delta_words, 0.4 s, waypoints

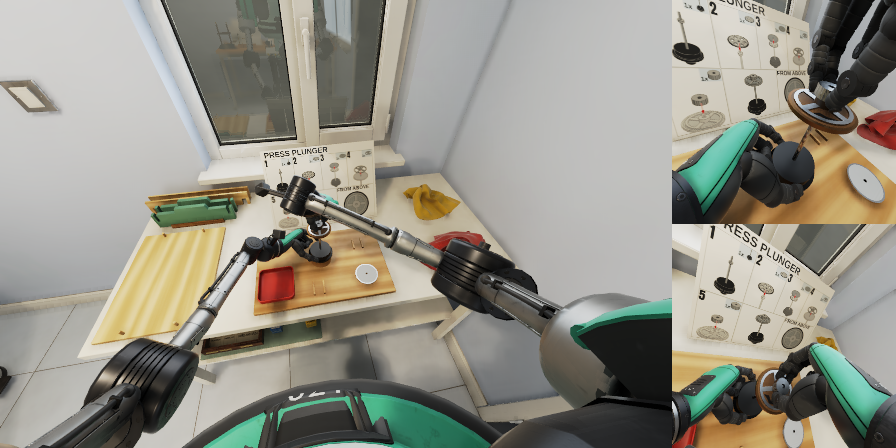R -51 482 439, 0 100 0, 34 0 94, 17, tips 16 31 124, 23 62 125, 6 63 125, -10 41 64, -21 39 58. L -61 612 441, 76 65 -8, -11 0 -99, 40, tips 17 -9 124, 16 -84 125, 6 -45 63, -10 -43 56, -22 -42 51. Base. Head -9 47. Camera 1437, 0 74 67, 100 0 0

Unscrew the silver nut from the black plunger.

R right 2 down 1 away 1 ccw 53 close 15t501516495i499493498m500493497r500500495l500500496 L right 1 down 6 near 1 tipaway 0 close 15t499466494i502532494m500500500r500500500l500500500 B500500500
